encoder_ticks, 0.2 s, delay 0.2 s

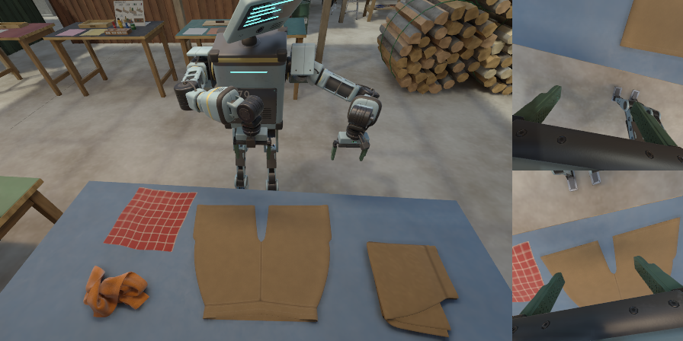R joints 104 -1 -85 63 -88 97 -115, 497 49 1117, 0 0 -100, 0 100 0, 110. L joints 46 66 -26 106 75 -107 26, 399 447 1032, 1 0 -100, -1 -100 0, 110. Torso joints 512. Base. Camera 1172 140 1736, -69 -8 -72, -8 100 -4
3233,2032,1083,2766,1051,3152,738,110,2577,2802,1747,3255,2898,826,2343,110,512,0,0,2048

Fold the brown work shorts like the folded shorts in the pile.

3233,2032,1083,2765,1051,3152,737,110,2577,2802,1747,3254,2898,826,2343,110,512,15,44,2049
